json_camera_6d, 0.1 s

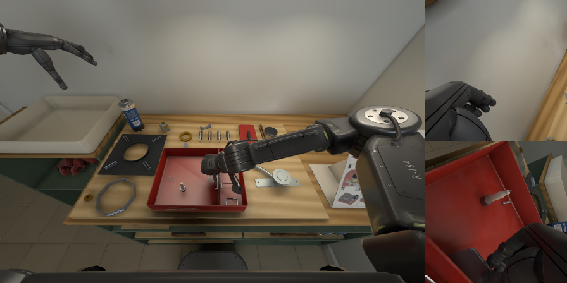R 5 113 536, 19 33 93, -98 2 19, 0, tips 12 35 105, 21 44 106, 6 46 105, -9 36 47, -18 35 43. L -360 -183 379, 16 44 88, -50 81 -31, 81, tips 13 10 103, 18 -89 104, 3 -90 105, -11 -90 102, -24 -88 86. Base. Head 0 48. Camera 568, 0 -67 -74
{"right": {"position": [0.005, 0.113, 0.536], "rotation": [-0.042, 0.945, -0.326, -0.981, 0.023, 0.192], "gripper": 0.000, "thumb": [0.012, 0.035, 0.105], "index": [0.021, 0.044, 0.106], "middle": [0.006, 0.046, 0.105], "ring": [-0.009, 0.036, 0.047], "little": [-0.018, 0.035, 0.043]}, "left": {"position": [-0.360, -0.183, 0.379], "rotation": [0.848, 0.393, -0.355, -0.504, 0.805, -0.312], "gripper": 0.081, "thumb": [0.013, 0.010, 0.103], "index": [0.018, -0.089, 0.104], "middle": [0.003, -0.090, 0.105], "ring": [-0.011, -0.090, 0.102], "little": [-0.024, -0.088, 0.086]}, "base": [0.000, 0.000, 0.000], "head": [-0.001, 0.836]}

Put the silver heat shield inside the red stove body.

{"right": {"position": [0.005, 0.118, 0.542], "rotation": [-0.041, 0.945, -0.325, -0.981, 0.024, 0.191], "gripper": 0.000, "thumb": [0.015, 0.049, 0.099], "index": [0.018, 0.037, 0.104], "middle": [0.005, 0.040, 0.102], "ring": [-0.009, 0.035, 0.047], "little": [-0.018, 0.035, 0.043]}, "left": {"position": [-0.360, -0.183, 0.379], "rotation": [0.848, 0.392, -0.357, -0.503, 0.806, -0.312], "gripper": 0.081, "thumb": [0.013, 0.010, 0.103], "index": [0.018, -0.089, 0.104], "middle": [0.003, -0.090, 0.105], "ring": [-0.011, -0.090, 0.102], "little": [-0.024, -0.088, 0.086]}, "base": [0.000, 0.000, 0.000], "head": [-0.001, 0.836]}
